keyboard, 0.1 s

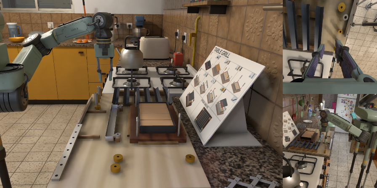R -161 284 1021, 0 100 -1, -98 0 -18, 32. Base. Camera 401, 0 34 94, 100 -1 0

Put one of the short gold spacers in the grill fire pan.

> a9 f9 w11
